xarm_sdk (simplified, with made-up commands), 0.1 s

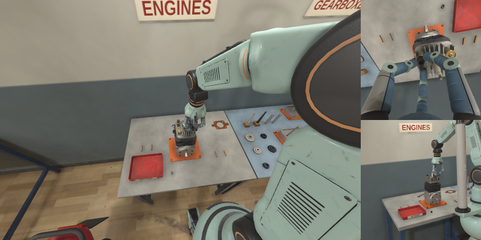R 401 86 268, 0 1 -100, 66 75 0, 26, tips 0 -17 146, 26 -2 146, -12 15 146. Base. Head -8 50. Camera 49 199 744, 64 -9 -77, -14 -99 0
arm.set_servo_cartesian([400.9, 85.7, 268.1, 179.8, -0.3, 138.8])
arm.set_gripper_position(153)
arm.move_thumb(0.0, -16.7, 145.7)
arm.move_index(26.3, -2.0, 146.1)
arm.move_middle(-12.3, 15.0, 146.2)
base.move(0.0, 0.0, 0.0)
head.move(-8.0, 49.9)

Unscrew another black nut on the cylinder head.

arm.set_servo_cartesian([391.2, 88.7, 269.2, 179.7, -0.1, 138.8])
arm.set_gripper_position(161)
arm.move_thumb(0.0, -18.9, 146.2)
arm.move_index(25.6, -4.0, 145.0)
arm.move_middle(-12.2, 15.1, 146.1)
base.move(-0.2, -0.1, 0.0)
